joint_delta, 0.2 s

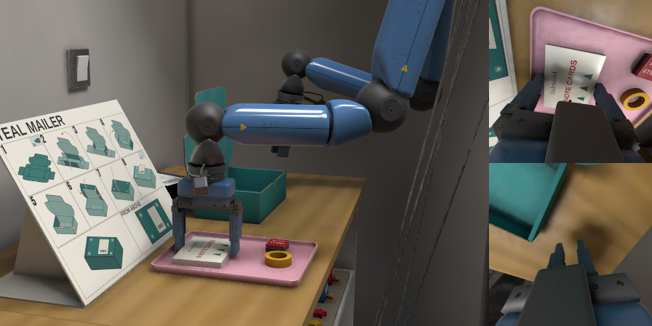R joints -14 -3 112 -3 -99 -27, 438 -138 107, 17 -1 -98, 63 -77 12, 26. L joints 24 8 84 0 -92 -112, 452 382 23, 0 0 -100, -100 -4 0, 94. Torso joints 782. Camera 84 1412 401, 27 -94 -20, -96 -28 0

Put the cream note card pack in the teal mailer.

R500500500500500500500 L500501489500510500492
